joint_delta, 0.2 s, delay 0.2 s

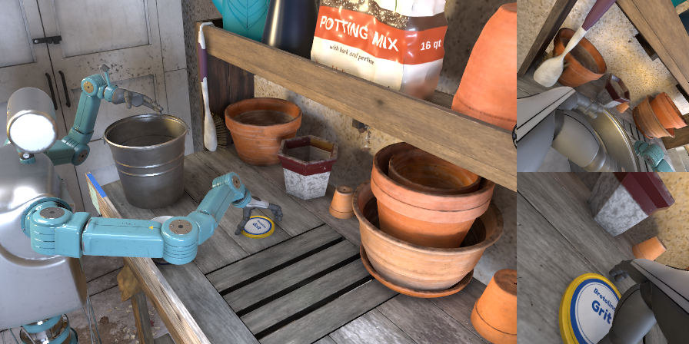R joints 89 35 -80 76 -129 66 -133, 676 -229 1, 1 -7 -100, 100 -3 1, 96, tips 15 -30 113, 21 124 113, 4 124 114. L joints 61 40 1 115 87 -86 98, 493 194 318, 3 -99 -14, -93 -8 36, 96, tips 15 12 123, 21 -106 124, 4 -106 125. Torso joints 261. Camera -5 -1281 915, 47 73 -49, 84 -55 -1

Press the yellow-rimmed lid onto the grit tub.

Rt500499500i500500500m500500500
